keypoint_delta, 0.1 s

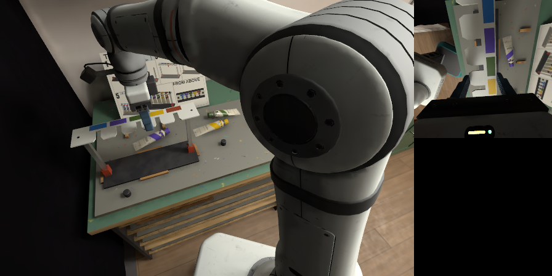R -165 361 388, 1 100 1, -34 0 94, 61. Base. Head 14 49. Camera 623, 0 75 66, 100 0 0

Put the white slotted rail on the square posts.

R492517500494500507502501489 B500500500
